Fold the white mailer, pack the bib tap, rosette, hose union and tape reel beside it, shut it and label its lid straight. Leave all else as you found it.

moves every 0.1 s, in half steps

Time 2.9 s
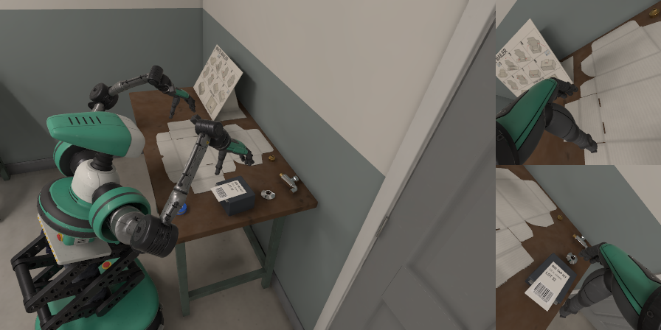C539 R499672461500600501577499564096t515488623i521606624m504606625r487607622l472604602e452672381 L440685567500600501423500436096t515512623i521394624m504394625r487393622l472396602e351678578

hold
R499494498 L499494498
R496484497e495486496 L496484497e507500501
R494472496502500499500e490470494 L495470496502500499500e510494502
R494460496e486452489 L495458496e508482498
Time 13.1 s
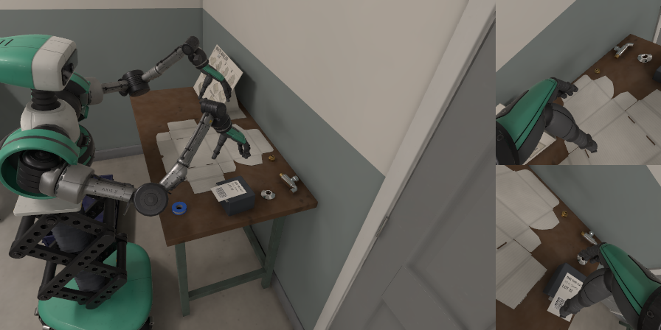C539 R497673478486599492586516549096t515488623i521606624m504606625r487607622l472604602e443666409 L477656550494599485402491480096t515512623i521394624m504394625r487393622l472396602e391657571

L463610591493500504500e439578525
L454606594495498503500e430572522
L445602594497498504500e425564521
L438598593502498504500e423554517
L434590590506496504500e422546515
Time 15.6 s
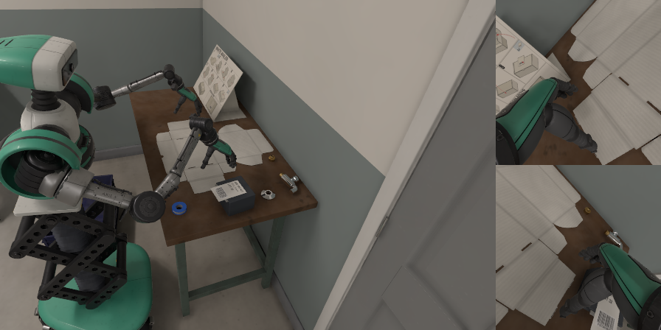C539 R485699493486599492586516549096t515488623i521606624m504606625r487607622l472604602e438680413 L441703600485599497404484477096t515512623i521394624m504394625r487393622l472396602e348681580

R478544527
hold
R500500500
hold
hold
L500500500
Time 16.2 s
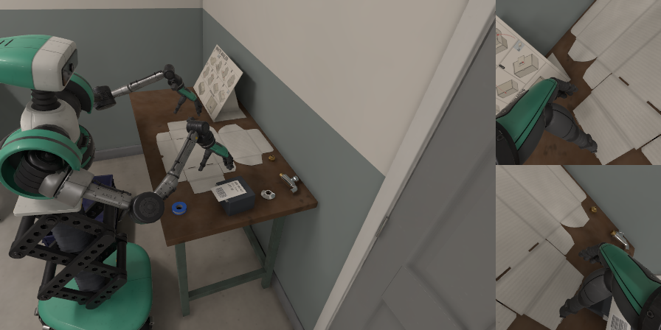C539 R483703495487599492586516549096t515488623i521606624m504606625r487607622l472604602e436682415 L441703600485599497404484477096t515512623i521394624m504394625r487393622l472396602e348681580

R502504499 L503504501
R510530502 L509530504
R515556503 L514554506
R513560504 L513558504
R508544503 L508544503
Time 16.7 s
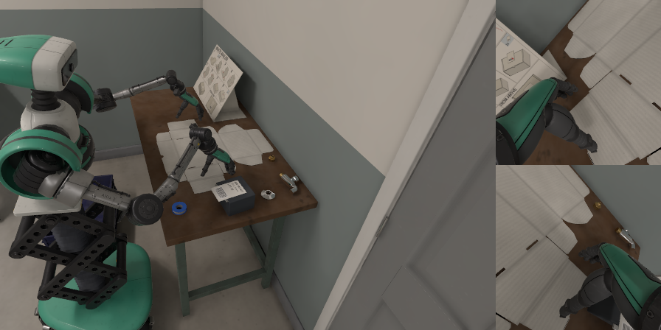C539 R485712496487599492586516549096t515488623i521606624m504606625r487607622l472604602e435685415 L443712601484599497404484477096t515512623i521394624m504394625r487393622l472396602e349683578

R503526501 L501528502
R499516498 L498516501
R499508498 L497506499
hold
hold
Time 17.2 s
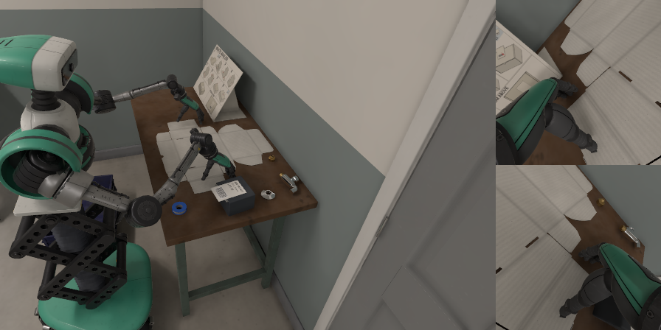C539 R486716496487599492586516549096t515488623i521606624m504606625r487607622l472604602e434686414 L443716601485599497404484477096t515512623i521394624m504394625r487393622l472396602e348685577

hold
L500500500
R500500500 L500502500
R500502500
R500504500 L500502500
R498504501 L500504500
R498504501
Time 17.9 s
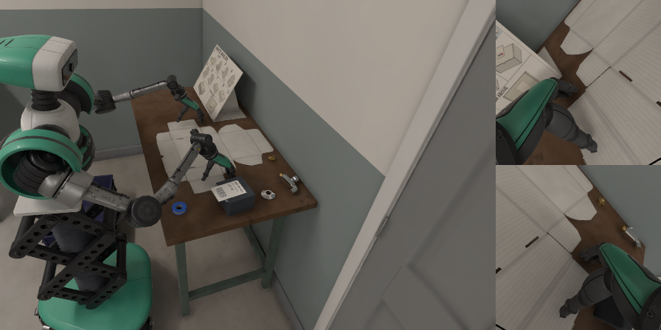C539 R486717496487599492586516549096t515488623i521606624m504606625r487607622l472604602e434686414 L443716601485599497404484477096t515512623i521394624m504394625r487393622l472396602e348685577

L499504498
R499504498
R491504496 L491504496
R474504489 L475504490
R461504486 L461502486
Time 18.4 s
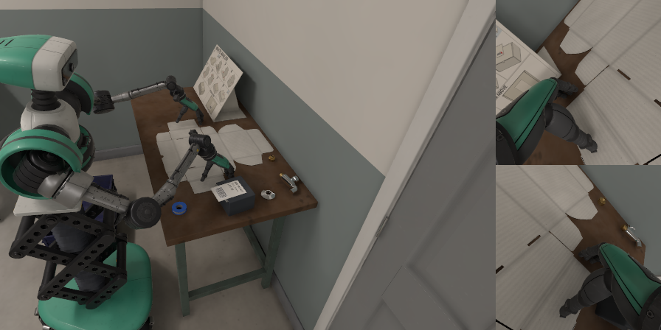C539 R484717495487599492586515549096t515488623i521606624m504608625r487607622l472604602e433688413 L442717600485599497404485477096t515512623i521394624m504392625r487393622l472396602e346685577

R458504488501500502500 L456502489
R455504492m500497501 L453502492m500503501
R449504493 L449502493m500503501
R442504492m500496501 L442502492m500504501
R436504490 L435502491
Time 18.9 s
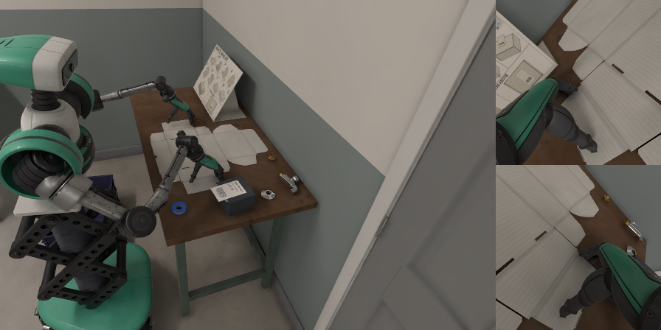C539 R472717493488599493586514549096t515488623i521607624m504609625r487607622l472604602e430692408 L430717598486599497404485477096t515512623i521394624m504392625r487393622l472396602e333685577

R432504490m501495501 L430502491m500504501
R427504490i500499501 L428502492i500501500m500504501
R427504488m501495501 L427502490m500504501
R425504489 L427502490m500504501
R427504488m500495501 L427502490
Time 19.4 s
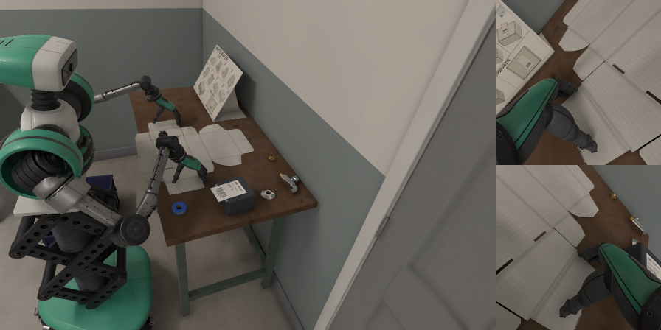C539 R455717491488599493586514549096t515488623i521605625m504607625r487607622l472604602e425697403 L413717595486599497404486477096t515512623i521395624m504393625r487393622l472396602e318688570

R429504489 L427502490
R434504489 L432502490
R437504492 L437502492
R444504493 L444504493499498503500
R452504493i500502499m500497501 L453504495
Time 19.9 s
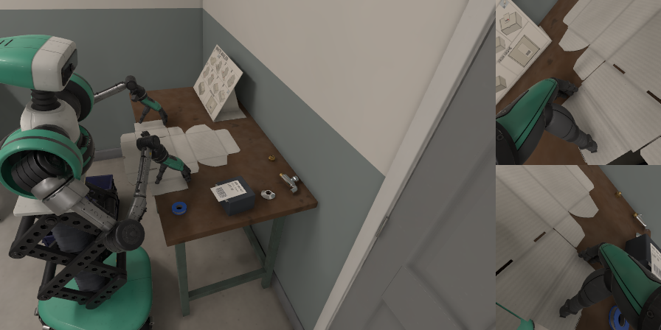C539 R440718489488599493586514549096t515488623i521604625m504606625r487607622l472604602e421700402 L397717593486599497404486477096t515512623i521395624m504394626r487393622l472396602e307692559

R465504493 L466504495m499503500
Ri500503499m500498501 L481502498
R493504499
Ri500504499
hold
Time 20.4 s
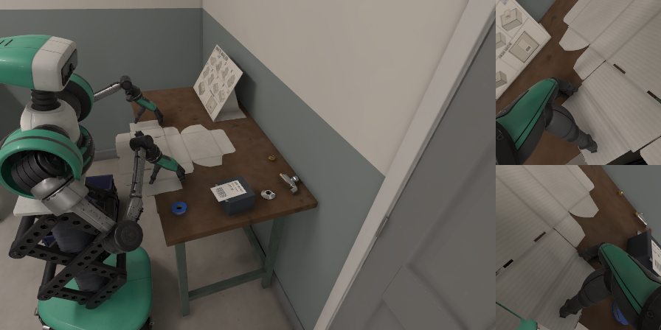C539 R435717488488599493586514549096t515488623i521606624m504606626r487607622l472604602e420701401 L392717593485599497404485476096t515512623i521395624m504394625r487393622l472396602e304692556

Rt514493497i501509496m500509498r499509497l498505497
Rt515484493i502506498m500515496r498514494l497504497 Li500501501
Rt512481490i503506497r497514494l495504498
Rt510487492i502506497m501515495r497514493l496504497 Li499500500m500502501
Rt513493494i501506497m501514494r498513492l496505496
